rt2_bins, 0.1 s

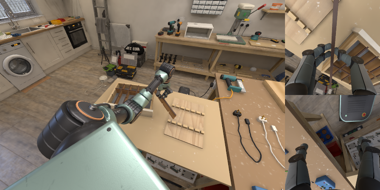R 237 -264 61, 2 -7 -100, -1 100 -7, 126, tips 0 -75 146, 12 74 147, -12 74 147. L 575 382 146, 2 2 -100, -95 31 -1, 2, tips 0 10 145, 12 -9 146, -12 -9 147. Base. Head 49 45. Camera 106 62 721, 46 53 -71, 75 -66 0

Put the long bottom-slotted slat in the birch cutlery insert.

0 128 128 128 128 128 128 0 128 128 128 128 128 128 128 128 128 119 145 128 128 128 149 255 128 128 128 128 128 128 128 128 128 128 128 128 128 128
